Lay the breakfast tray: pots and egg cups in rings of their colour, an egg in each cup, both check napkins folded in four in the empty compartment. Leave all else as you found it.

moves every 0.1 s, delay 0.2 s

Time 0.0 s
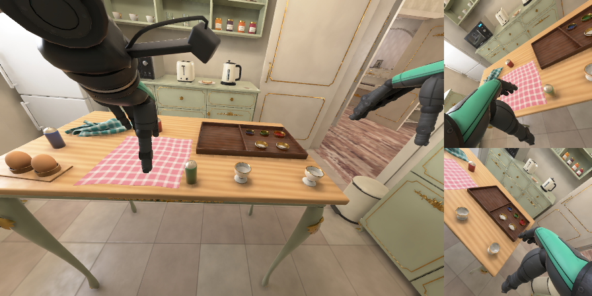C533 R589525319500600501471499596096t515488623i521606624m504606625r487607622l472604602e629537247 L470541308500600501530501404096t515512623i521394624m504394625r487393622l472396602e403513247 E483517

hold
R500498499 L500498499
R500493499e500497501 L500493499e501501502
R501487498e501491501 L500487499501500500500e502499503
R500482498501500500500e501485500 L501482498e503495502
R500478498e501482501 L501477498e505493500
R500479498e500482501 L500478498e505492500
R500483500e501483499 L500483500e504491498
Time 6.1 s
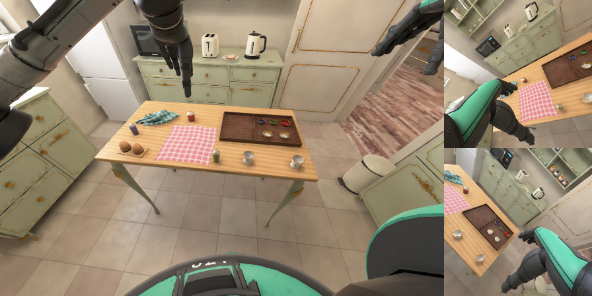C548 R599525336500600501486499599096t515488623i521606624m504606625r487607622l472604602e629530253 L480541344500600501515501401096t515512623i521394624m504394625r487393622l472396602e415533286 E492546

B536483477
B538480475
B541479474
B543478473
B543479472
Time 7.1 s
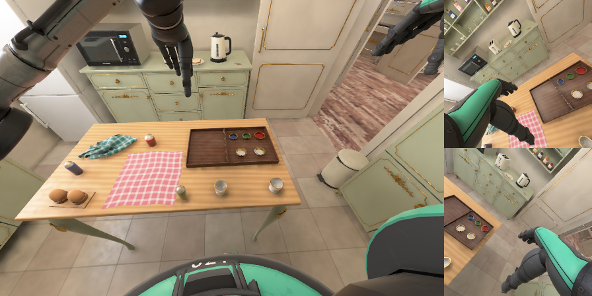C548 R599525336500600500486500599096t515488623i521606624m504606625r487607622l472604602e629530251 L480542344500600500515500401096t515512623i521394624m504394625r487393622l472396602e415532286 E492546

B526487484
B520490488
B514493491
B507497495
hold
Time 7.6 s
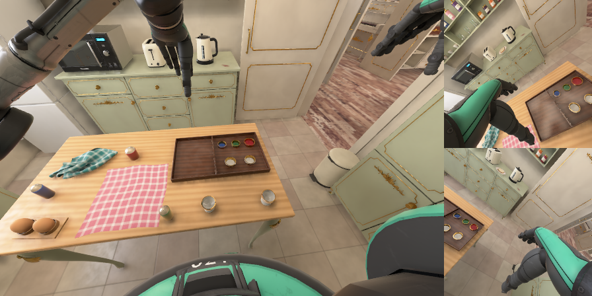C548 R599526336500600500486500599096t515488623i521606624m504606625r487607622l472604602e628530251 L480542344499600500515500401096t515512623i521394624m504394625r487393622l472396602e415532286 E492546

hold
hold
hold
hold
hold
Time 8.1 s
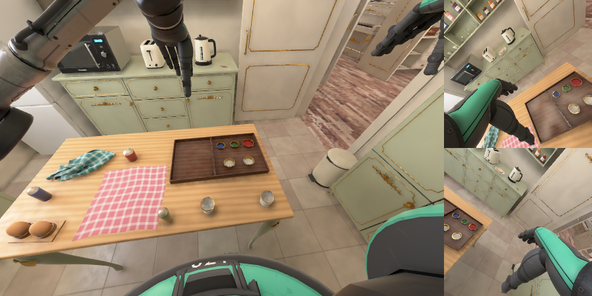C548 R599525336500600501486499599096t515488623i521606624m504606625r487607622l472604602e629530252 L480541344500600501515501401096t515512623i521394624m504394625r487393622l472396602e415533287 E492546

Lr500502501
Li501500500m501500500r500525500l501510505
Li502500500m502500500r501555484l504540505
Li502500500r502559458l507562483
Lr502538446l506552457
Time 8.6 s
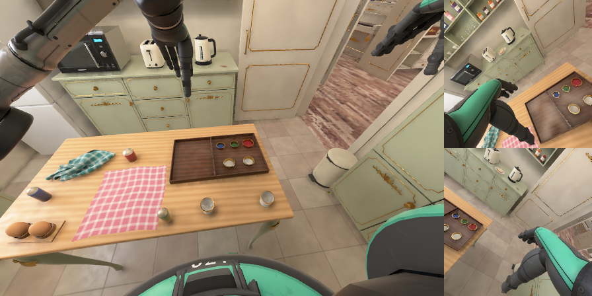C548 R599525336500600500486499599096t515488623i521606624m504606625r487607622l472604602e629530252 L480541344500600501515501401096t515512623i522394624m505394625r488409623l472402605e415533287 E492546

Lr501512463l503524456
Lr501501485l500502475
Lr500500496l500499491
Ll500499497
Rr500498500
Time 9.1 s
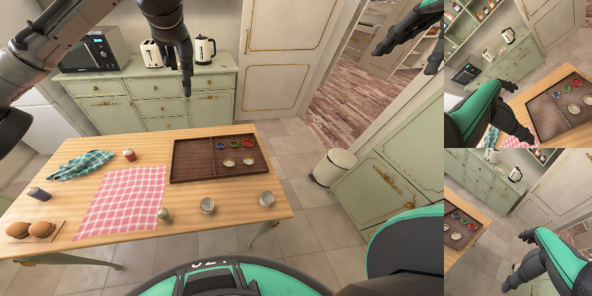C548 R599525336500600500486500599096t515488623i521606624m504606625r487607622l472604602e629530252 L480541344500600501515501401096t515512623i523394624m506394625r490460568l478461563e415532287 E492546

Ri501500500m501500500r500475500l501490505 Ll501500499
Ri502500500m502500500r501445484l504460505
Ri502500500r502441459l507438483
Rr502462446l506448456
Rr501488462l503476456
